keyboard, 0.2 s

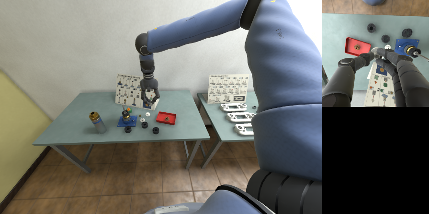R -71 463 586, 1 100 -1, -100 1 -1, 3, tips 0 -14 177, 15 13 178, -15 12 178. Base. Head -16 41. Camera 706, 0 66 75, 100 0 0

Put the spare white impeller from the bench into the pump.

> a46 r14 w6 x3
